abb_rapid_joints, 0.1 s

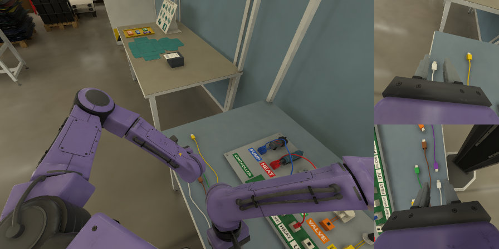R joints 116 3 58 125 -36 -79 70, 212 -53 110, -28 -34 -90, -78 63 0, 36. L joints 94 39 50 120 -99 -123 6, 471 275 75, 50 63 -59, 78 -63 -1, 36. Torso joints 734. Base. Camera 122 36 690, 61 30 -73, 45 -89 0
T_ROB_R: MoveAbsJ [115.9,3.4,58.0,124.9,-35.7,-79.5,69.9], vmax, fine, tool0;
T_ROB_R: g_MoveTo 35.8;
T_ROB_L: MoveAbsJ [94.4,39.4,50.3,119.6,-99.3,-123.4,6.2], vmax, fine, tool0;
T_ROB_L: g_MoveTo 35.8;
Set_torso [734.3];
Set_base [0.0,0.0,0.0];

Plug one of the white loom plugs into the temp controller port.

T_ROB_R: MoveAbsJ [113.5,1.6,56.7,122.8,-36.3,-79.8,70.1], vmax, fine, tool0;
T_ROB_L: MoveAbsJ [89.4,33.7,47.3,114.5,-101.1,-127.5,14.1], vmax, fine, tool0;
Set_torso [735.5];
